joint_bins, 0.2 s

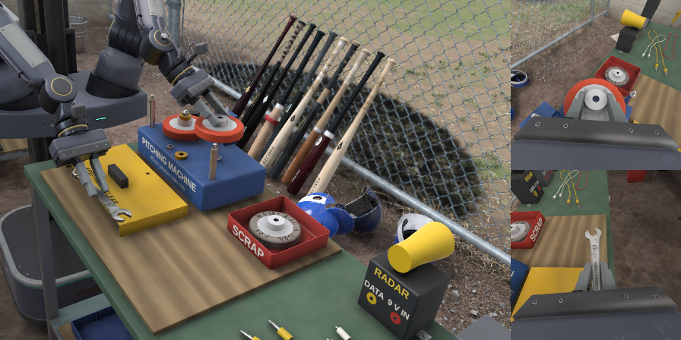R joints -1 46 11 92 70 -20 90, 675 -119 128, 74 11 -66, 14 -99 0, 17. L joints -42 39 -34 99 -76 35 -74, 612 202 214, 67 44 -60, 54 -84 0, 39. Torso joints 437. Base. Camera 1578 -410 736, -69 53 -50, 55 83 11

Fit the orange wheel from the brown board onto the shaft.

128 128 128 128 128 128 128 0 128 132 126 130 123 125 136 1 128 128 128 128
